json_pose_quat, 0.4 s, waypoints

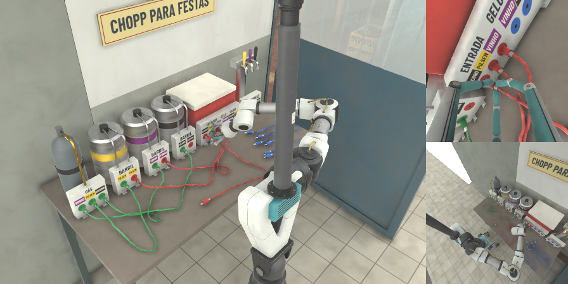R 672 -365 853, 69 1 -72, -72 -1 -69, 11, tips 0 -16 198, 5 0 198, -13 6 198. Base. Camera -387 685 1973, 56 -56 -61, -70 -71 1
{"arm": {"position": [0.672, -0.365, 0.853], "rotation": [0.265, -0.660, 0.653, -0.262], "gripper": 0.011, "thumb": [0.000, -0.016, 0.198], "index": [0.005, 0.000, 0.198], "middle": [-0.013, 0.006, 0.198]}, "base": [0.000, 0.000, 0.000]}

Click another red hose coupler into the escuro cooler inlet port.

{"arm": {"position": [0.679, -0.361, 0.854], "rotation": [0.277, -0.615, 0.697, -0.242], "gripper": 0.000, "thumb": [0.000, -0.013, 0.197], "index": [-0.005, -0.002, 0.194], "middle": [-0.002, 0.001, 0.194]}}
